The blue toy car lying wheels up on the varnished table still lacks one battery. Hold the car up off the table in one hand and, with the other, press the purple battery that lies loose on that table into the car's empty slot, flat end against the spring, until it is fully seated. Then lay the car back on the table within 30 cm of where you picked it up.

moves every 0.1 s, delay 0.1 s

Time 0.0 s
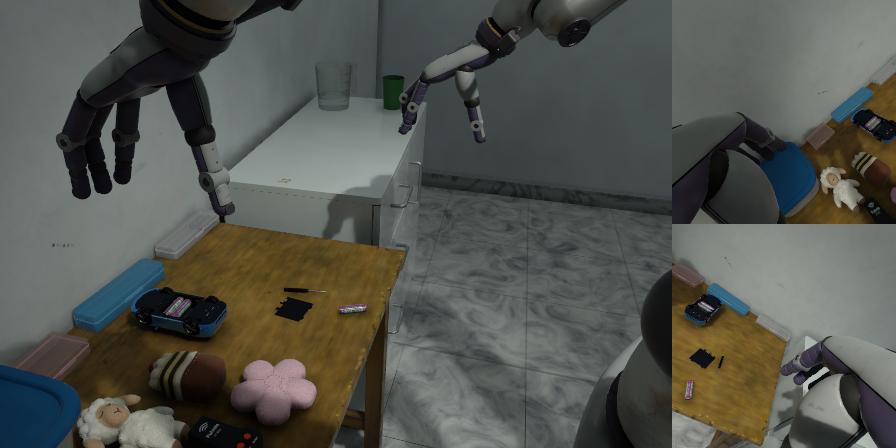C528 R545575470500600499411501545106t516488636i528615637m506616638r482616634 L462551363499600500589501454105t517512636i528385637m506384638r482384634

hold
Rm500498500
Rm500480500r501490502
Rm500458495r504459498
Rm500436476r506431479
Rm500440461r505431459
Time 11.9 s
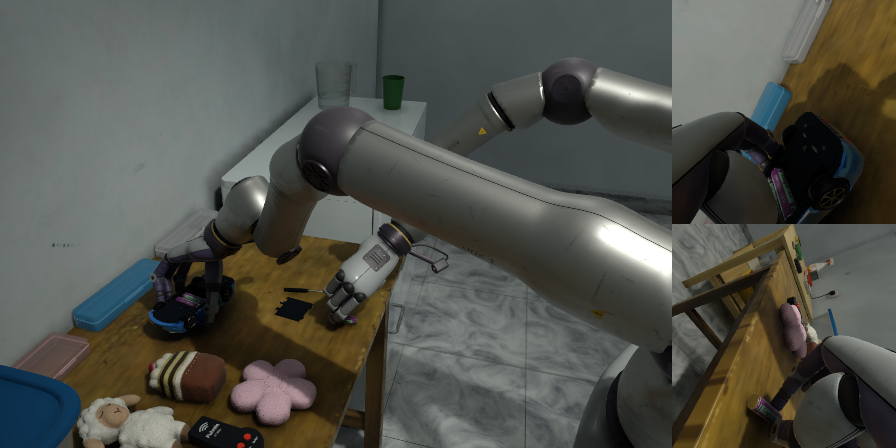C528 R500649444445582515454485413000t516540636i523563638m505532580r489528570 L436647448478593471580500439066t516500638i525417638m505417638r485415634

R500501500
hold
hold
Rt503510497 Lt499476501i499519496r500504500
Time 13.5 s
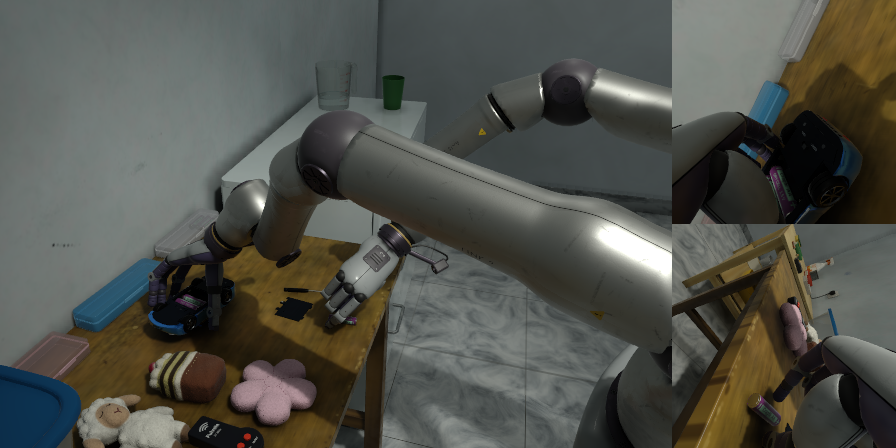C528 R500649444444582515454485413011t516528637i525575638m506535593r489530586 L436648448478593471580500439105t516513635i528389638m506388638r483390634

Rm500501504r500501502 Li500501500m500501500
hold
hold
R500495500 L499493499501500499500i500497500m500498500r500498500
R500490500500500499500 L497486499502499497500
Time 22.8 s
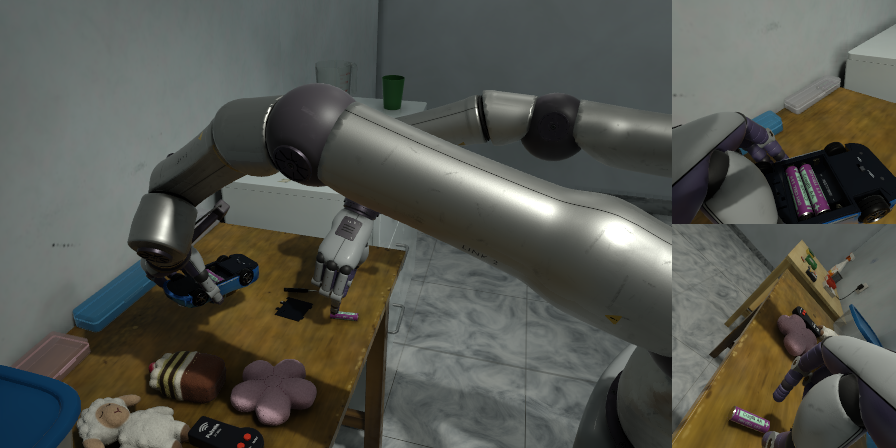C528 R501643446480598504458495410013t516527637i525575638m506536598r489531588 L442632444530591530573498432066t516497637i526415638m505413637r485415634

R501507502
R502513503
R502514502
R500510501
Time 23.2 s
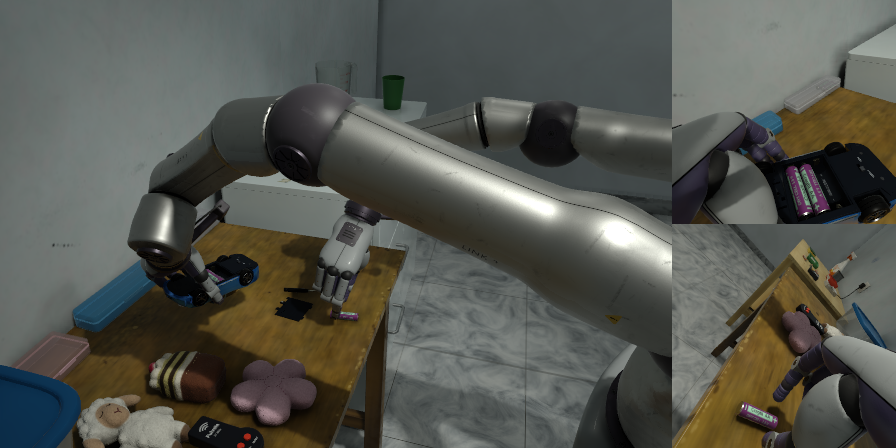C528 R501646447480598504458495410013t516527637i525575638m506536598r489531588 L442632444530591530573498432066t516497637i526415638m506413637r485415634

R500506501
hold
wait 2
R500501500
R500503500
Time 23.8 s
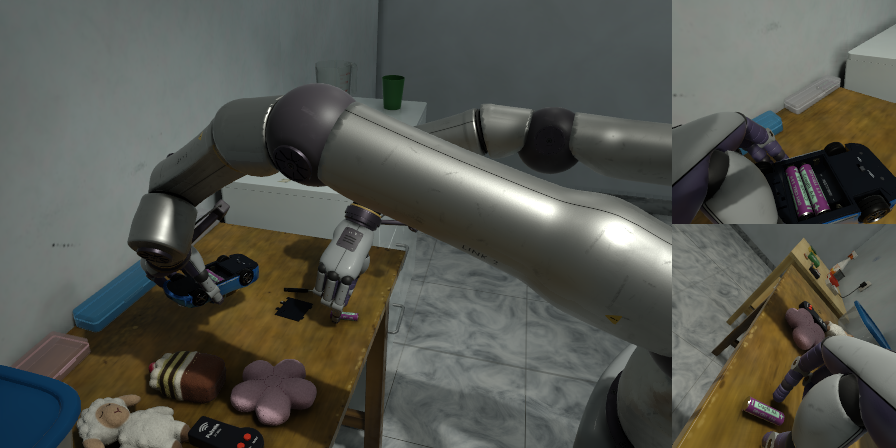C528 R501648447480598504457495410013t516527637i525575638m506536598r489531588 L442632444530591530573498432066t516497637i526415638m505413637r485415634

R500505500
R500506500
R500506500
R500500500
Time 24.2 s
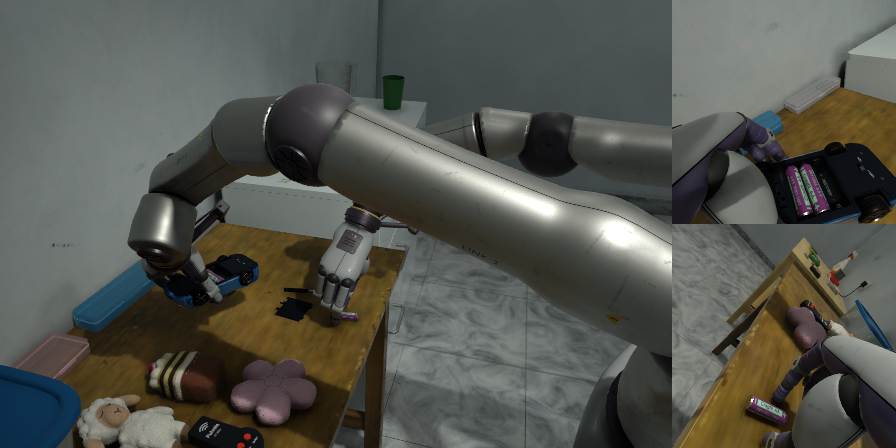C528 R501650448480598504457495410012t517527637i525575638m506536598r489531588 L442632444530591530573498432066t516497637i526415638m505413637r485415634

hold
R500500499t500499500
hold
hold
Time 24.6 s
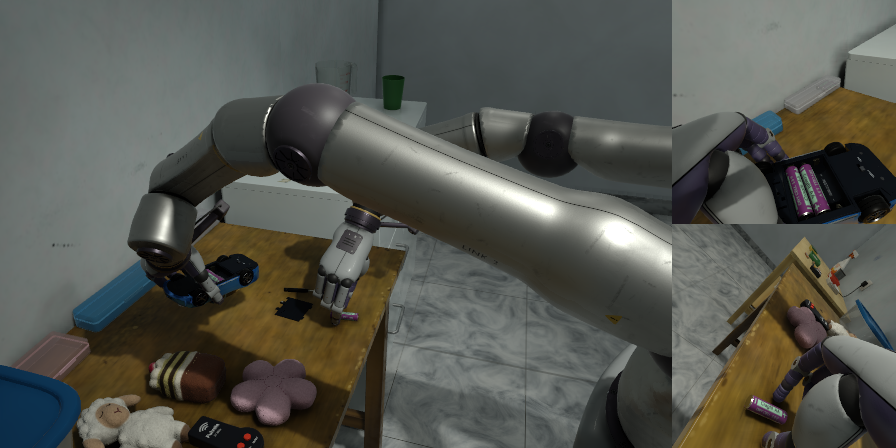C528 R501650447480598504457495410013t516527637i525575638m505536598r489531588 L442632444530591530573498432066t516497637i526415638m506413637r485415634

Lt502470498i499518497
Rt500505500i499496500
Rt500506500i499495500
hold
Rt500505500i499495500
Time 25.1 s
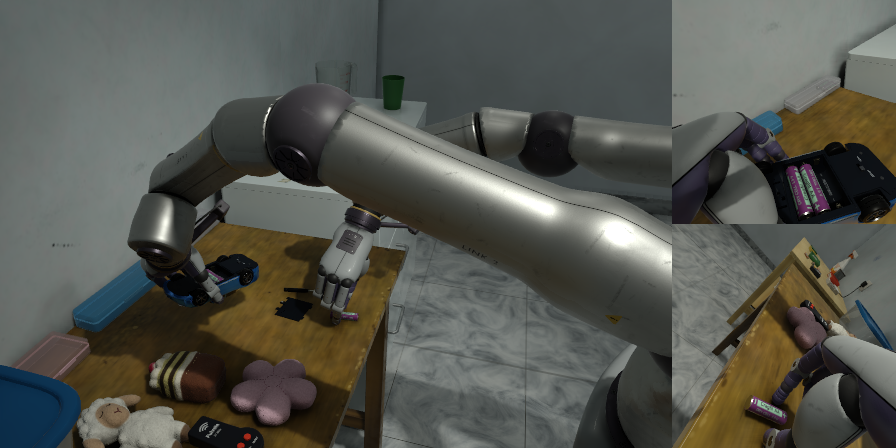C528 R501650447480598504457495410007t516531637i524571638m505536598r489531588 L442632444530591530573498432066t517497637i526415638m505413637r485415634

Rt500504500i499495500
Rt500504500i500495500
Rt500505500i500495500
Rt500505500i500495500
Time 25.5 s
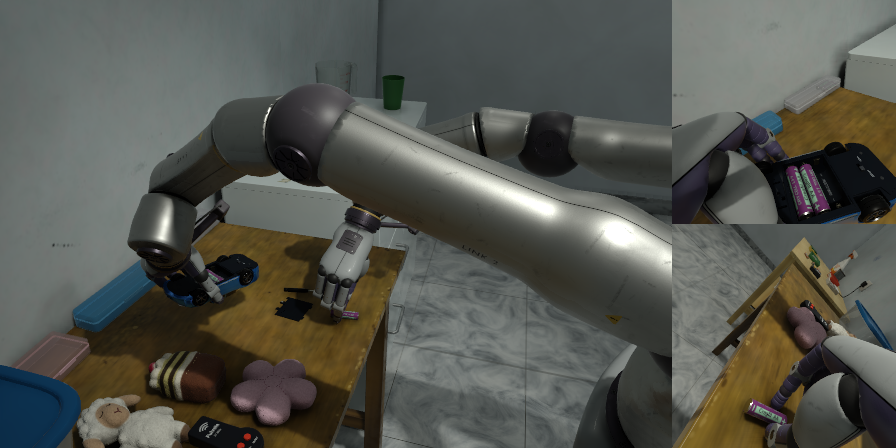C528 R501650447480598504457495410000t517536637i524565638m506537598r489531588 L442632444530591530573498432066t517497637i526415638m505413637r485415634

Rt500505500i500495500
Rt500502499i500498499
Rt500507497i499494497m500499498r500499498
Rt500511496i499490496m500498495r500498495
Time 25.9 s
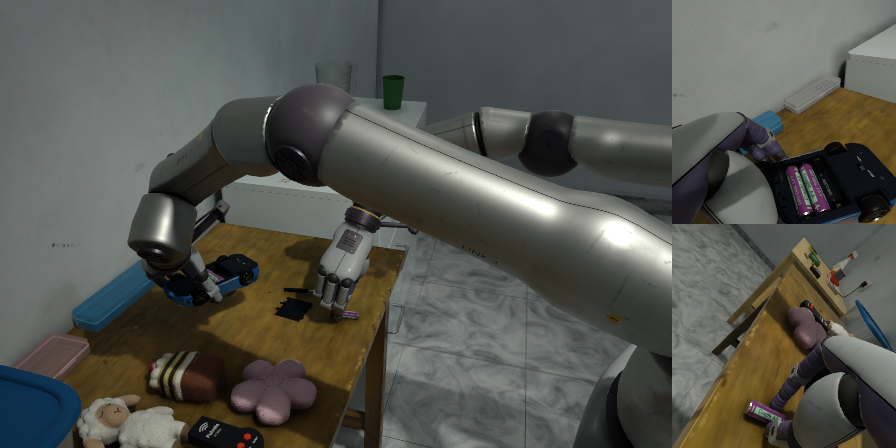C528 R501649447480598504457495410000t517537637i523563638m505537599r489531588 L442632444530591530573498432066t517497637i526415638m506413637r485415634

Rt501513496i499489496m500498495
Rm500498495r500499495
Rm500498495r500499495
Rm500498495r500499495
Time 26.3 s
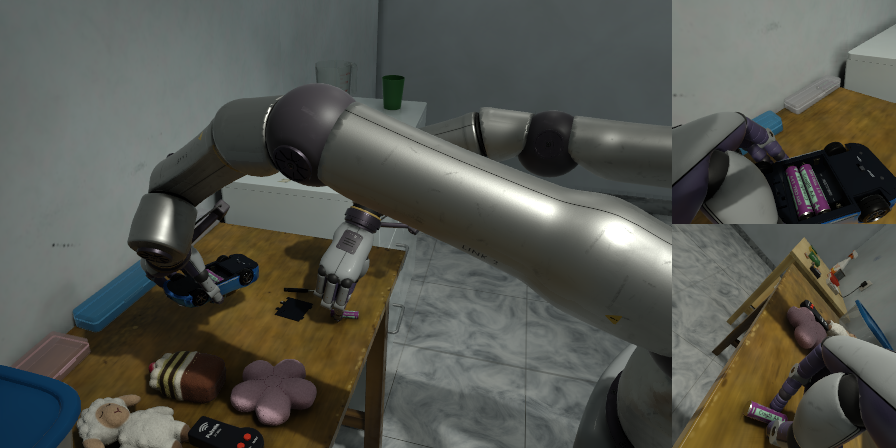C528 R501650447480598504457495410000t516538637i523562638m505536595r489529582 L442632444530591530573498432066t517497637i526415638m506413637r485415634

Rm500498495r500499495
R500496501m500498495r500499495 L502499500500501500500
R502486502500501500500m500498495r500499495 L508497500500504500500
R506478509501505498500m500498495r500499495 L515494501500508499500
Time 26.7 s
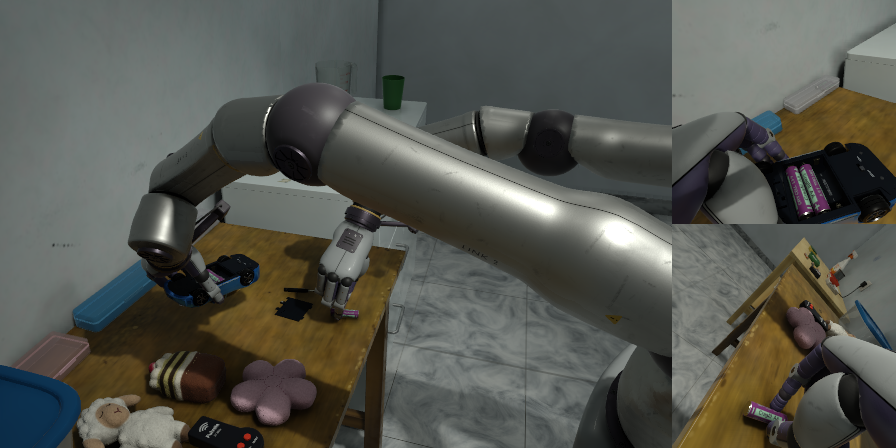C528 R501648448480598504457495410000t516538637i523562638m506535592r489528576 L443632444530591530572498431066t517497637i526415638m505413637r485415634

R513477523503512494500 L522491501499512499500
R520478533504518490500m500499495r500501497 L527489500499515499500
R522479534506521490500 L528488500500516499500
R520479530507521490500m500499495r500501498 L528489500500516499500
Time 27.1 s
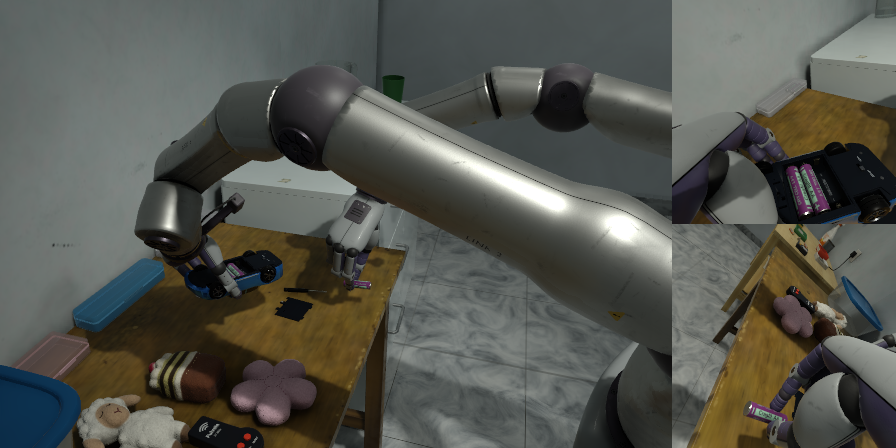C528 R508639459492599512440504420000t516538636i523562638m506534589r489527572 L453628444536591522558497419066t517497637i526415638m506413637r485415634

R519476525508521491500m500499495 L529488500500515499500
R519473520509522492500 L529489500500516499500
R517471513509522493500m500499495 L529489500501516499500
R515469506509522494500m500499495 L529490500501516498500
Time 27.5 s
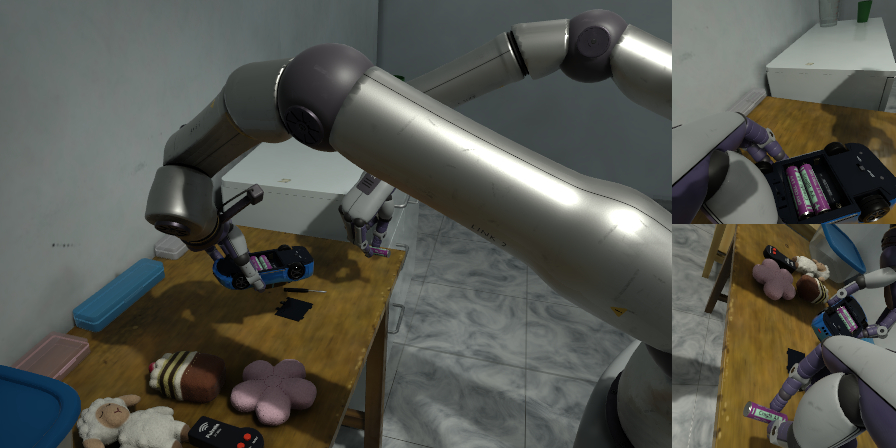C528 R519627470512596524417523448000t516539636i523562638m506533584r489528570 L467623443541590512535497406066t517497637i526415638m506413637r485415634

R513466499510522496500 L529489499501516498500
R511465493510522497500 L528489499501515499500
R510465487510522498500 L529489499501515499500
R507467483510522500500 L529490500501515499500
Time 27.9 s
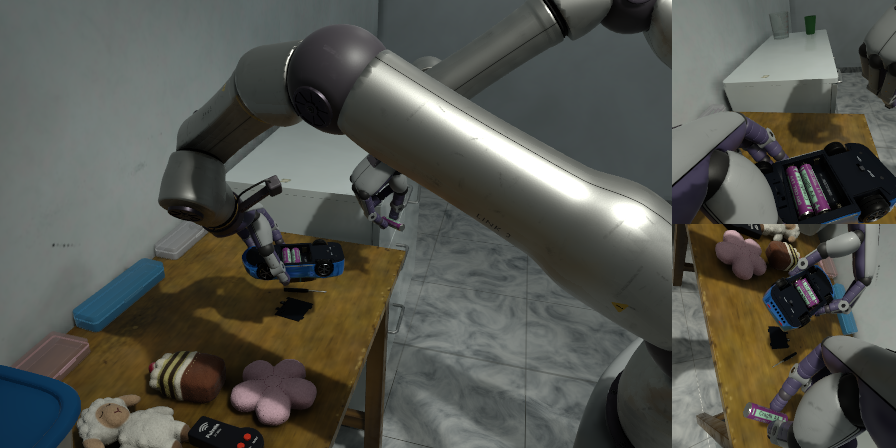C528 R524613469524592530408531478000t515539636i523562638m505532580r489528570 L479619443544590505515498401066t517497637i526415638m505413637r485415634

R504470478510522502500 L529490499502515499500
R501474475511522504500 L529490499502516499500
R497480475512520505500 L528490499501515499500
R492484475514519507500 L528490498501515498500
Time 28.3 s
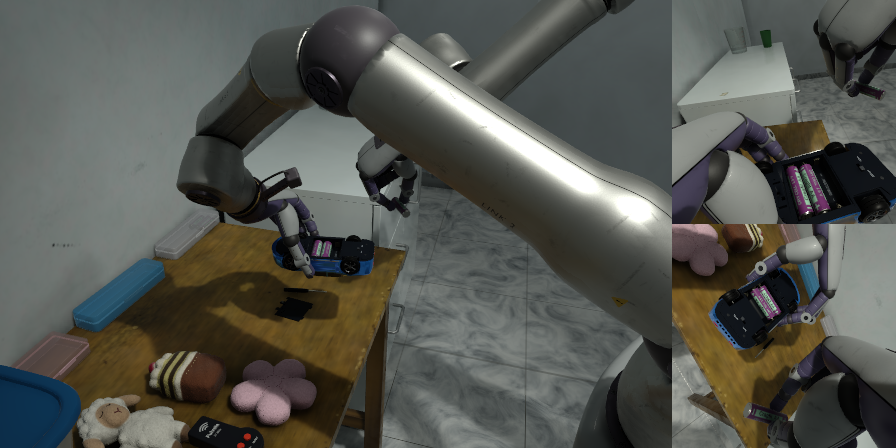C528 R526601459532588535405529513000t515539636i523562638m506532580r489528570 L492615442545589497491500400066t517497637i526415638m506413637r485415634

R489489476514518509500t504511497i499489496m500500498 L524491498502513498500
R487492476514517511500 L520493499501511499500
R486494476515515513500 L515494500501508500500
R485496478514513513500 L509496500501505499500
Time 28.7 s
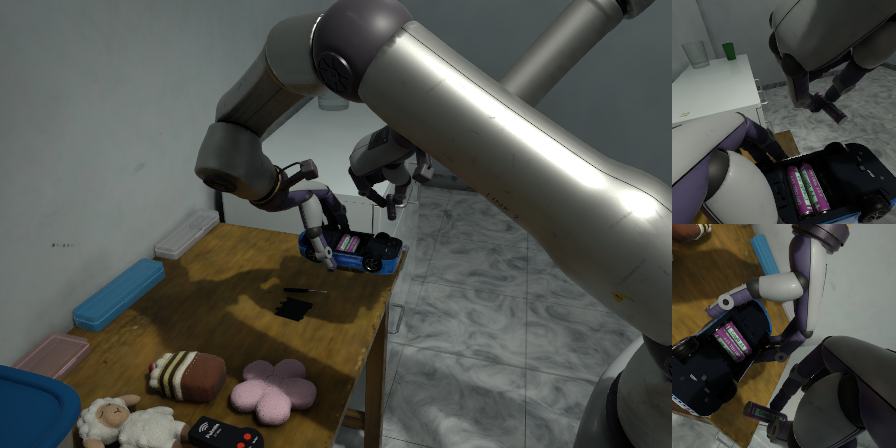C528 R521596449530584545410510542000t516539637i523562638m505532580r489528570 L502612441544589490473502404066t517497637i526415638m505413637r485415634

R487498480512511512500 L504498499
R490500485510509510500
R492499489508506508500
R494499493505504505500
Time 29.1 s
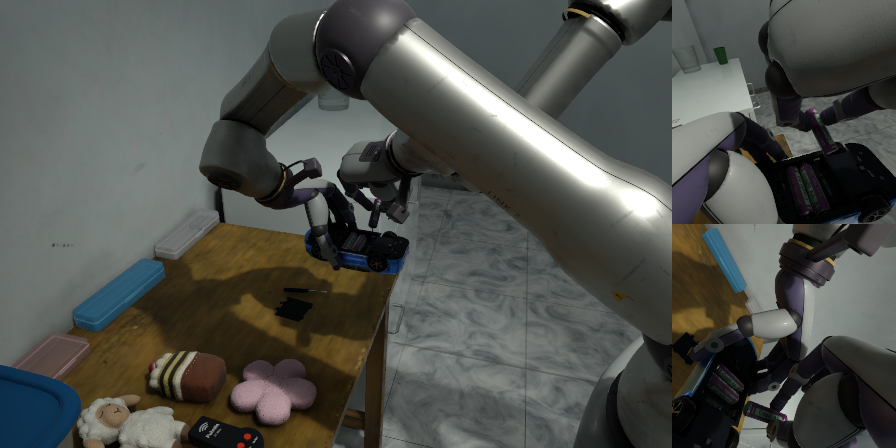C528 R516595442524580555417487555000t516539637i523562638m506532579r489528570 L503611441545589489470503405066t517497637i526415638m506413637r485415634

R498500496
hold
hold
hold
R499507498501500500500
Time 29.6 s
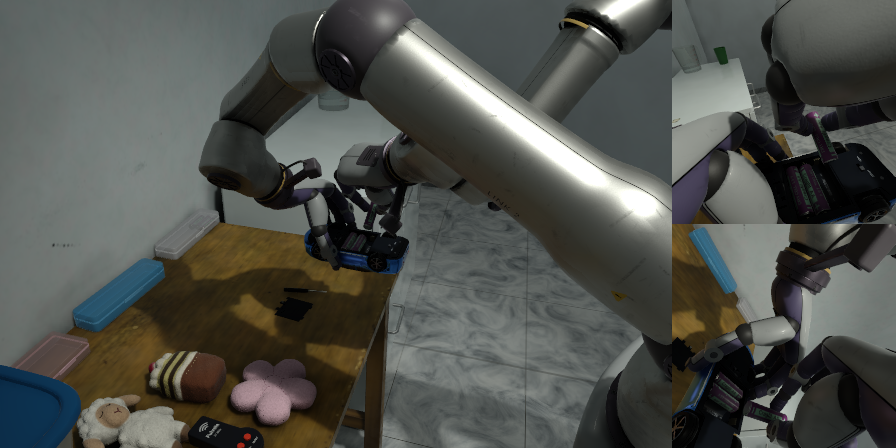C528 R515595441523579557419483556000t516539637i523562638m505532579r489528570 L503611441545589489471503404066t517497637i526415638m506413637r485415634

R497514495502500500500
R496517494502499499500
R497516495
R499515496
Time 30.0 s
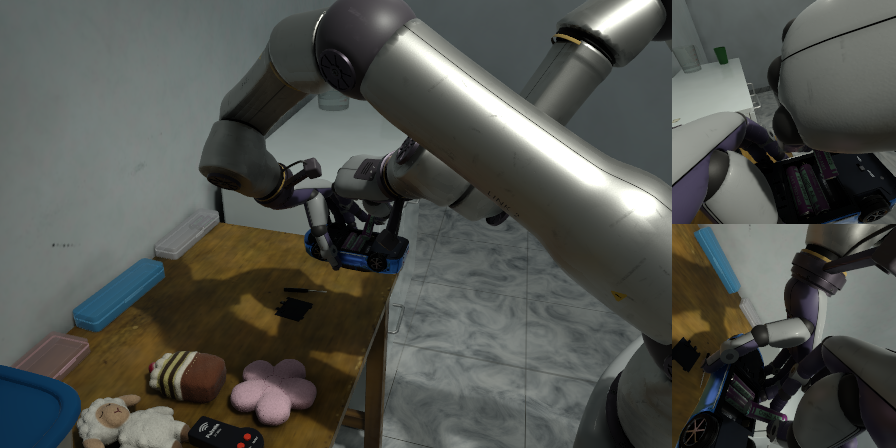C528 R514601439524577559419482555000t516539637i523562638m506532579r489528570 L503611441545589489471503404066t517497637i526415638m506413637r485415634

R499511497499500501500
R499506497498500501500
R499503497497500501500
R499502497497500501500
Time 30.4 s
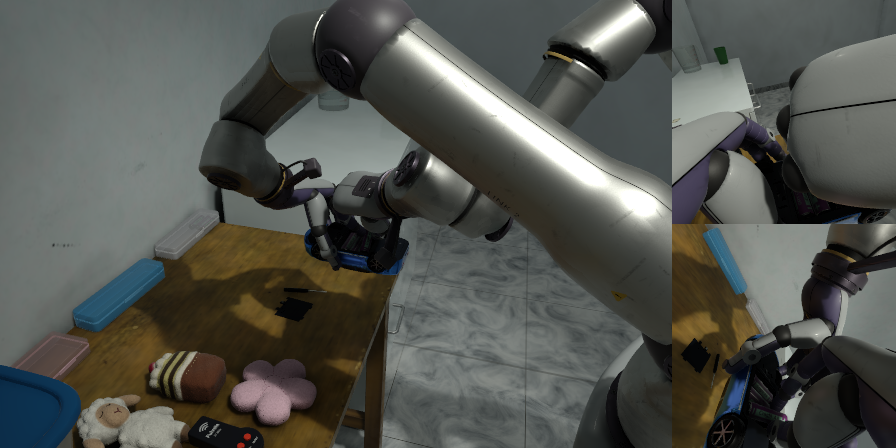C528 R513605438523578558419483556000t516539636i523562638m506532579r489528570 L503611441545589489471503404066t517497637i526415638m506413637r485415634

R499502497496500501500
hold
hold
Rt503508498i499491497
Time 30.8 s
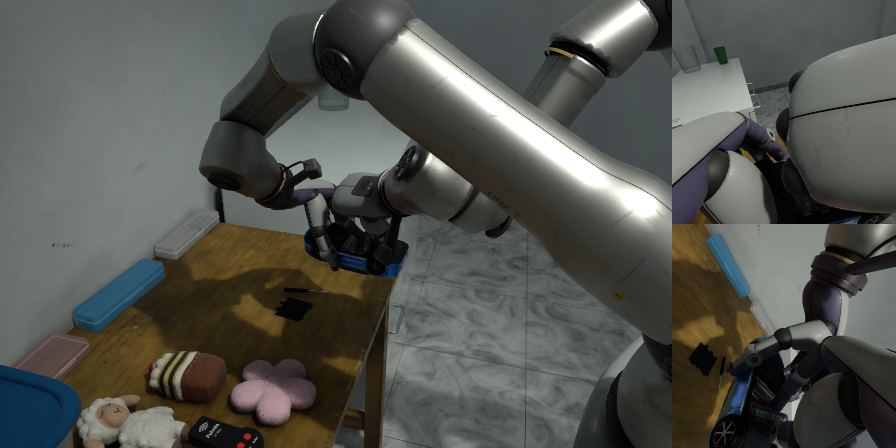C528 R513605437522581554419484557000t516539636i523562638m506532579r489528570 L503611441545589489470503405066t515497637i526415638m506413637r485415634

Rt501503499i500497499
Rt500499500i500501500m500500501
Rt500498500i500501500m500500501
Rt500498500i500501500m500500499 L500499501499500500500t504470498r500504500
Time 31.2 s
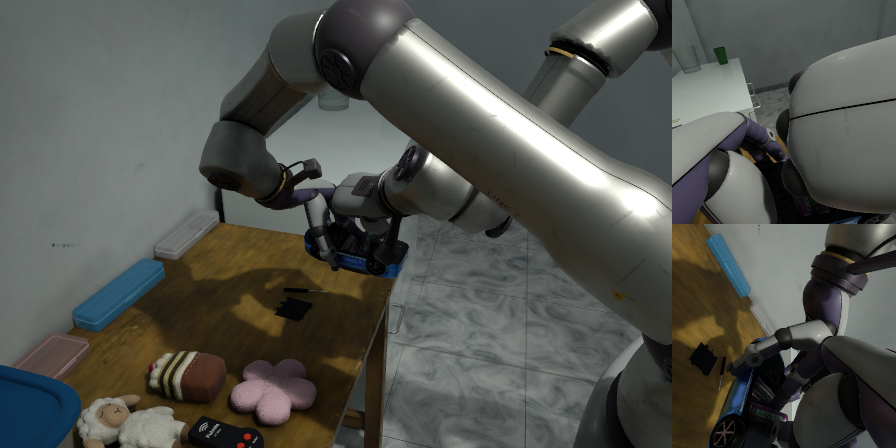C528 R513605437522581554419484557000t515538636i523563638m505532579r489528570 L503611441545589489470504405066t515497637i526415638m506413637r485415634

Rt501497500i500502500m500500499
Rt501494500i500506500m500500503r500500503
Rt502493501m500500507r500501509
Rt502493501m500502510r500501512
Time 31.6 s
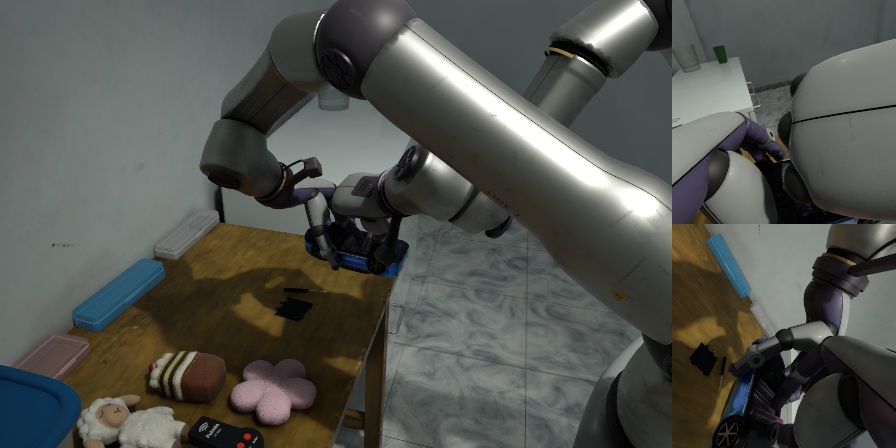C528 R513605436522581554419484557000t515536636i524566638m505532580r489528571 L503611441544589489470503405066t516497637i526415638m506413637r485415634

Rt502494501m500503510r500501512
Rt503495501m500503510r500502509
Rm500502508
Rm500501506r500501503
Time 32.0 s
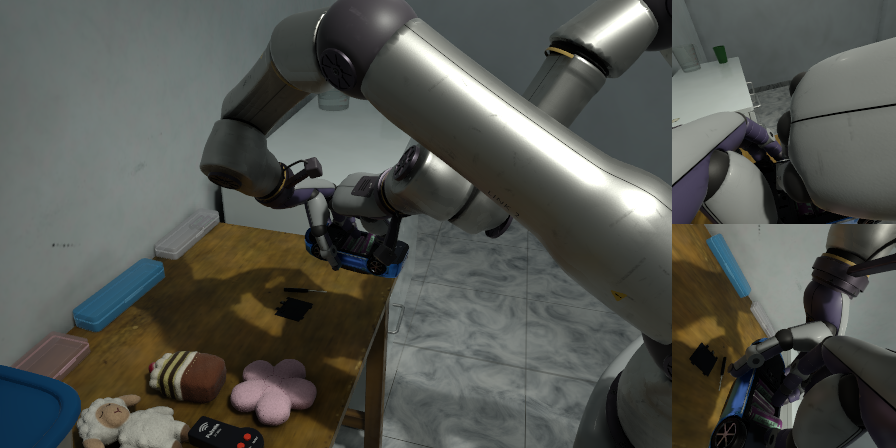C528 R513605436522581554419484557005t516531637i524570638m506535592r489529585 L503611441544589489470503405066t516497637i526415638m505413637r485416634

Lt505470498r500504499
Rt502499500
R500499500
R500493501500499501500t502500500
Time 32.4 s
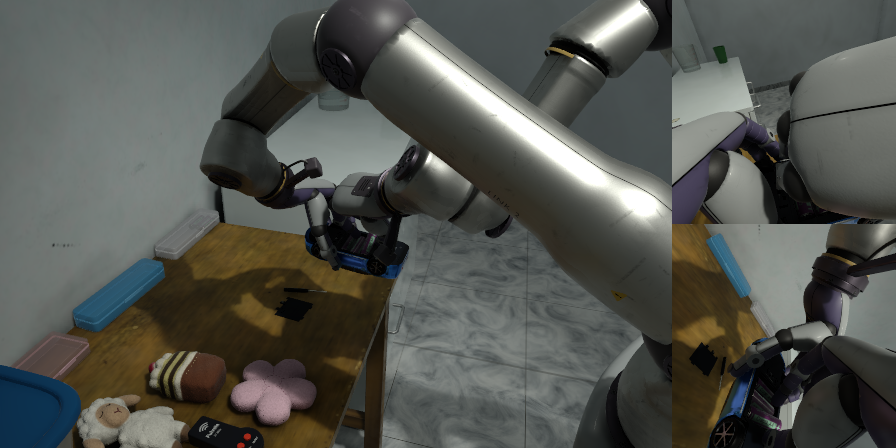C528 R513605436522581554419484557007t516529637i524570638m506536598r489530588 L503611441544589489470503405066t517497637i526415638m505413637r485416634

R501488502499497501500t502501500
R503488506498491501500t500502500m500501501
R506491511497485502500t499503500
R509494513495483502500
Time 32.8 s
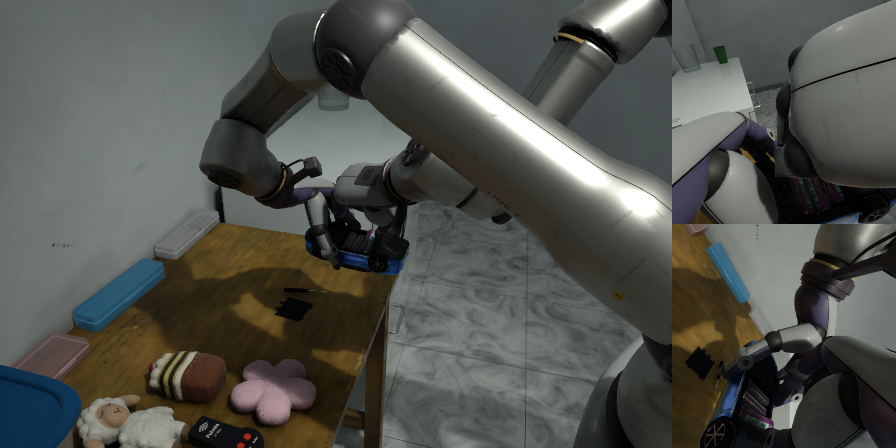C528 R513601438517582554416484551007t518530637i524570638m505536598r489530588 L503611441544589489470503405066t518497637i526415638m506413637r485416634

R510496512495483501500t499501500 Lt501470498r500503500
R509497510496486501500
R507498506496491501500
R504498503497495501500
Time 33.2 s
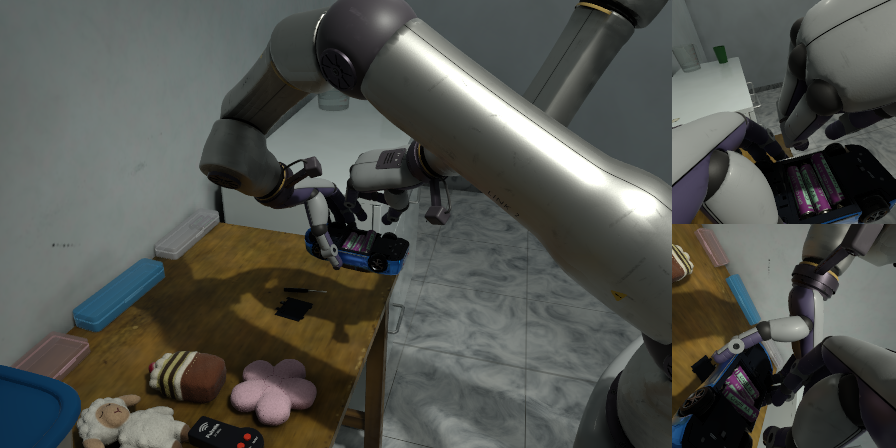C528 R517599442502586551406485529005t517532637i524570638m506537599r489530588 L503611441545589489470503405066t517497637i526415638m506413637r485416634

R501500501499498500500
R500500501
hold
hold
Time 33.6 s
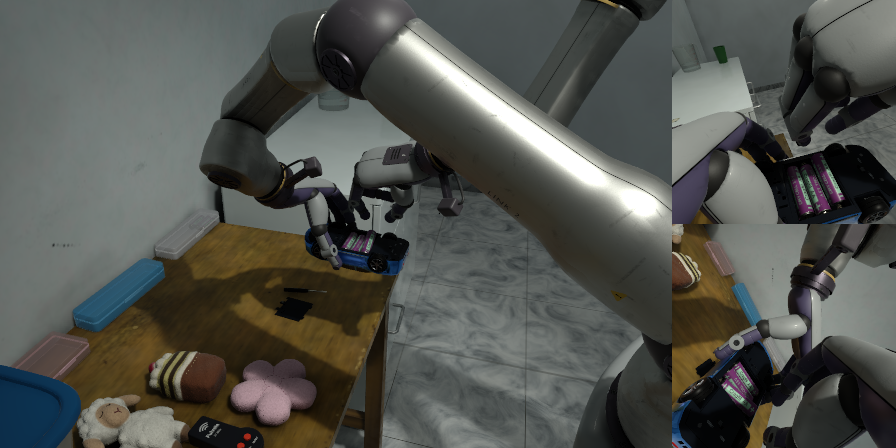C528 R517599443500587550405485527005t517532637i524570638m506537599r489530588 L503611441544589489470503405066t517497637i526415638m506413637r485416634

hold
Rt504502500i500505501m500500501 Lr500505499
Rt530516496i503529501m500511518r500504509
Rt551536483i506562490m500556542r498528537
Rt551554465i507571476m500601532r493584545
Rt523562453i506555471m500613499r490614517
